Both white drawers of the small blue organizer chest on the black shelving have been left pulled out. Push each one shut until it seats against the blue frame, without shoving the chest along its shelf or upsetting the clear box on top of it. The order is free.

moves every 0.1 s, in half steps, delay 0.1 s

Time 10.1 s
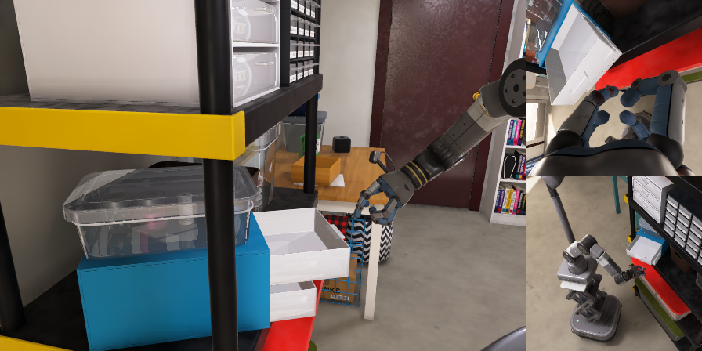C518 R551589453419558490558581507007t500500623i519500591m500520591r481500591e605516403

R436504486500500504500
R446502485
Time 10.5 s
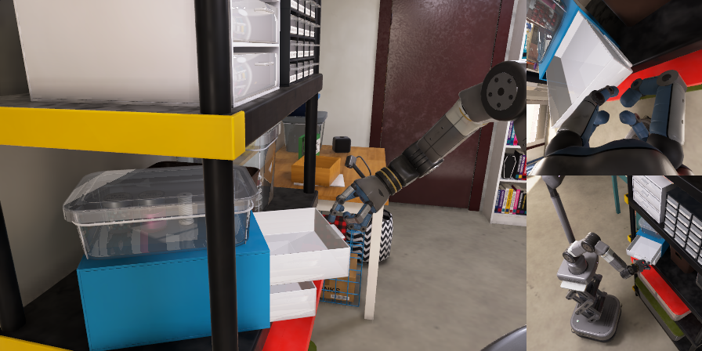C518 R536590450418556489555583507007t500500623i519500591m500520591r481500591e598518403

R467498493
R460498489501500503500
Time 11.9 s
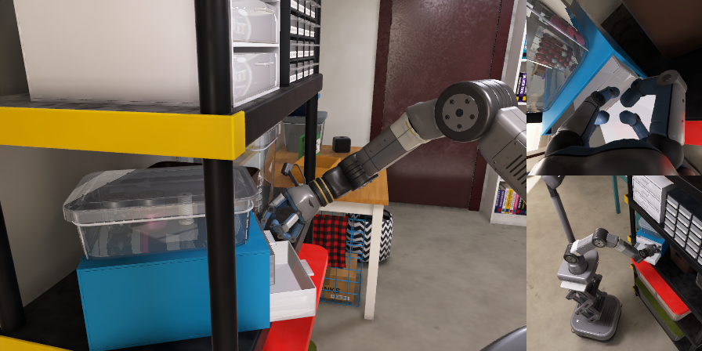C518 R499590443413549489548587506005t500501623i519500591m500520591r481500591e581525402

R498496499t500494503
Rt500494503
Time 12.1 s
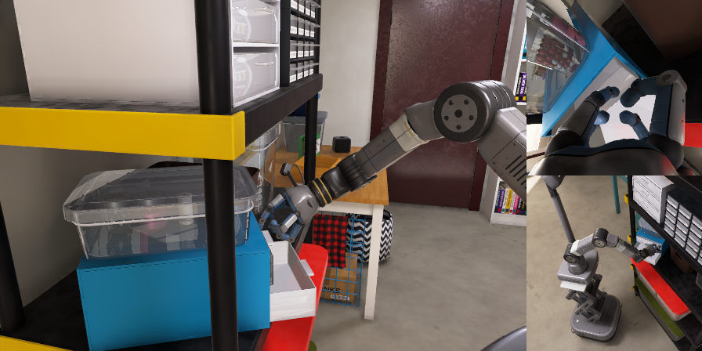C518 R498590443413548489548588506005t500501623i519500591m500520591r481500591e580525402

Rt500494503
hold
R501496498t500494503
hold
Rt500494503
R500496500
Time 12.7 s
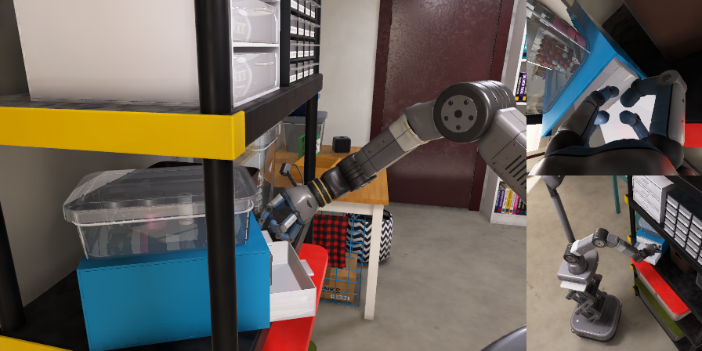C518 R498590443413548489548588506006t500500623i519500591m500520591r481500591e580525402

R494496499
R488498500t500494503
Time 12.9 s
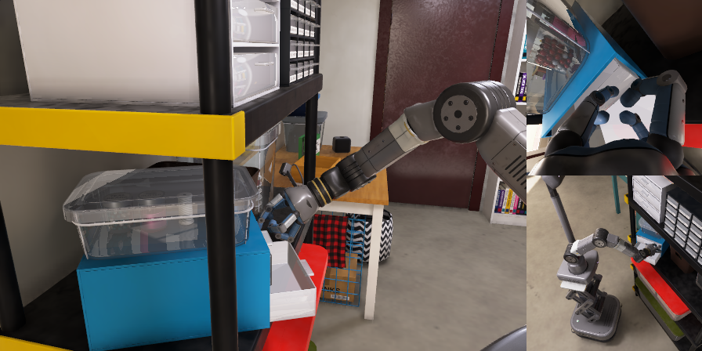C518 R498590443413548489548588506006t500500623i519500591m500520591r481500591e580525402

R488498500
R490498501
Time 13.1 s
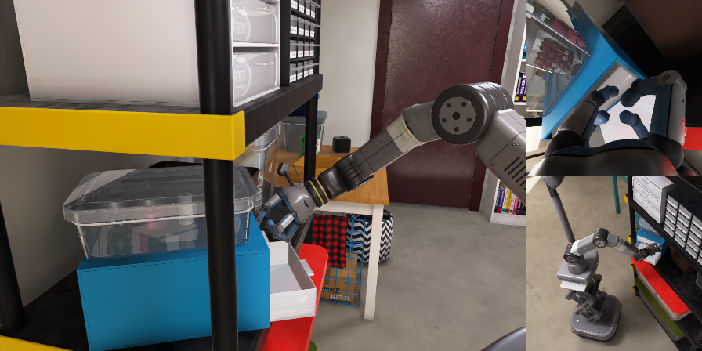C518 R496590443413548489548588506006t500500623i519500591m500520591r481500591e579526402

hold
hold
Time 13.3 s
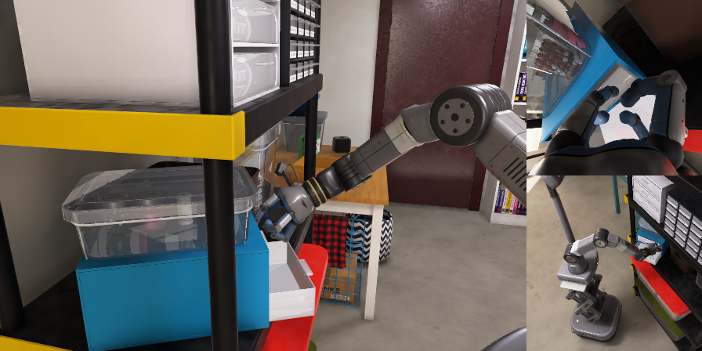C518 R495590443413548489548588506006t500500623i519500591m500520591r481500591e579526402

R509498501
R524498503
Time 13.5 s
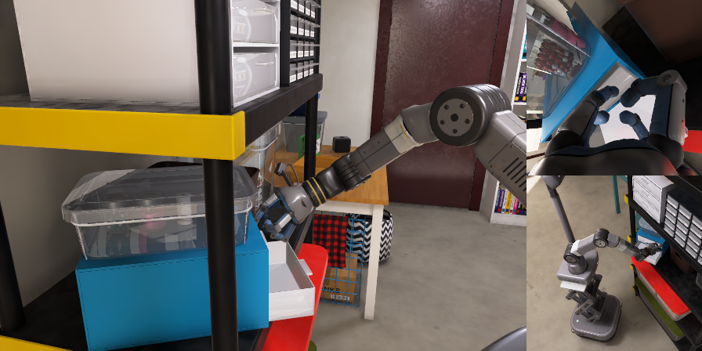C518 R496590443413548489548588506008t500498624i519500591m500520591r481500591e579526402

R547498508501500498500
R570498513500500496500t500503499
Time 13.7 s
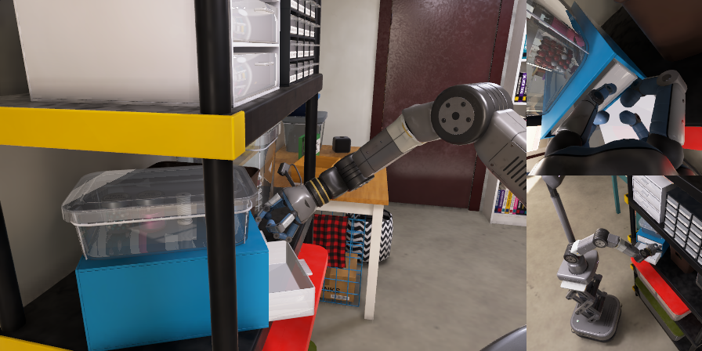C518 R498590444413548489548588506011t500495626i519500591m500520591r481500591e580526402

R588498517500500496500t500505498
R597500518500500496500
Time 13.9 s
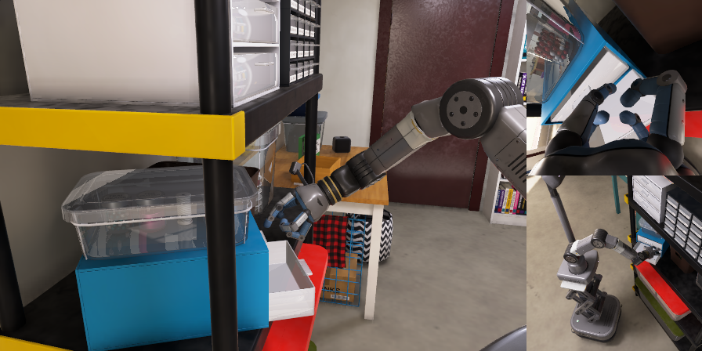C518 R506591445414550489549587506010t500496625i519500591m500520591r481500591e583524402

R591508517501500494500t500503498
R578522515501498494500
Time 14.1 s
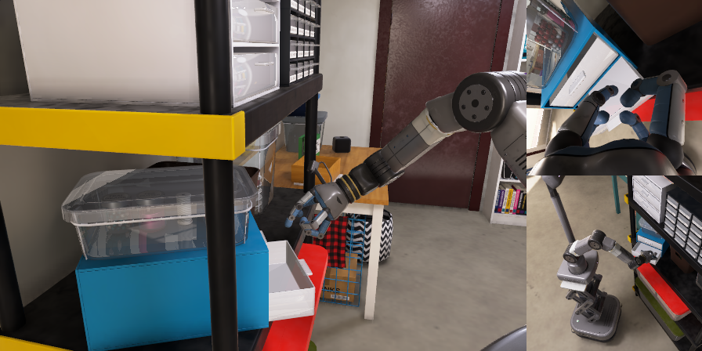C518 R517591447415551489551586506007t500499624i519500591m500520591r481500591e588521403

R550546510500498496500
R524564503
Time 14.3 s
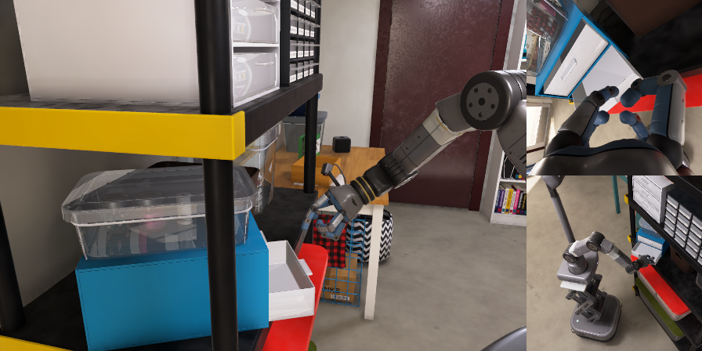C518 R525597449416553489553585507006t500500623i519500591m500520591r481500591e592523406

R492562497
R472550492499502502500
